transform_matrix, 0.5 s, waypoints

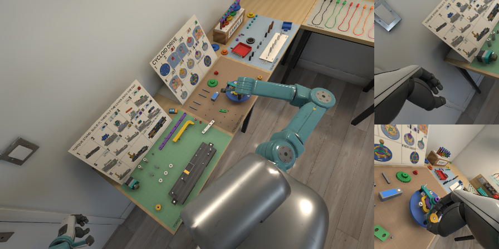R 348 -551 92, 0 0 -100, 26 -97 0, 21, tips 15 28 125, 25 64 127, 6 65 126. L 571 318 143, -1 0 -100, -95 30 1, 16, tips 15 -31 125, 24 -63 126, 7 -63 126. Base. Camera 156 47 916, 36 -33 -87, -83 -55 -13
right matrix: 0.965 0.262 -0.003 0.348 0.262 -0.965 0.004 -0.551 -0.002 -0.005 -1.000 0.092; gripper: 0.021; thumb: 0.015 0.028 0.125; index: 0.025 0.064 0.127; middle: 0.006 0.065 0.126
left matrix: -0.299 -0.954 -0.007 0.571 -0.954 0.299 0.002 0.318 0.000 0.007 -1.000 0.143; gripper: 0.016; thumb: 0.015 -0.031 0.125; index: 0.024 -0.063 0.126; middle: 0.007 -0.063 0.126
base: 0.000 0.000 0.000

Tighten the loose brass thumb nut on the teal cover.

right matrix: 0.207 0.978 -0.009 0.347 0.978 -0.207 0.002 -0.551 0.000 -0.009 -1.000 0.091; gripper: 0.031; thumb: 0.015 0.023 0.124; index: 0.024 0.070 0.125; middle: 0.007 0.069 0.125
left matrix: -0.299 -0.954 -0.006 0.571 -0.954 0.299 0.002 0.318 0.000 0.007 -1.000 0.144
